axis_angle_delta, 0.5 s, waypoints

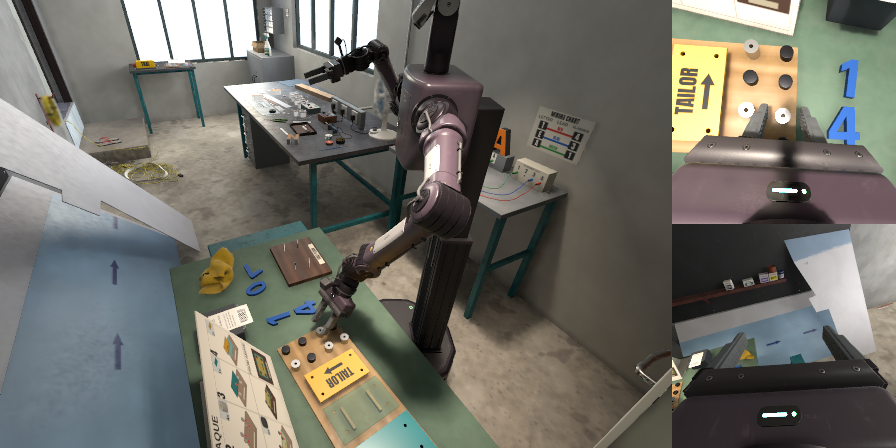R 452 -311 588, 93 23 -30, 23 -97 -2, 110. L 375 422 53, 48 30 -82, 54 -84 0, 46. Base. Camera 334 1091 878, 0 -82 -57, -100 -2 2

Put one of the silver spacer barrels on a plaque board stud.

right position: -0.1 0.0 0.0; rotation: 0.77 -0.60 0.22 0.1
left position: -0.1 0.0 -0.4; rotation: 0.92 0.05 0.38 0.3; gripper: 3.8
base: 0.0 0.0 0.0
